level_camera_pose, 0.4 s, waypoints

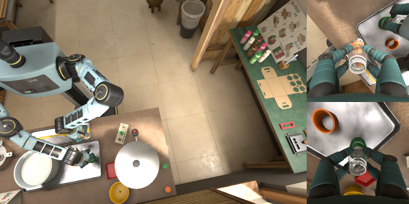R -408 1099 40, 0 100 0, 63 0 78, 18, tips 19 -17 130, 19 17 131, -19 17 131, -19 -18 131. L -426 996 178, 0 100 0, -33 0 -94, 18, tips 19 17 131, 19 -18 131, -19 -18 131, -19 17 131. Base. Camera 1192, 0 93 36, 100 0 0
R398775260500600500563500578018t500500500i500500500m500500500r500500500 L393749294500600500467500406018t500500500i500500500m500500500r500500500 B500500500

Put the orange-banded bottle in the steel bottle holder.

R398775260500600500563500578037t500488500i500512500m500513500r500488500 L393749294500600500467500406004t500488496i501519492m501519492r501480491
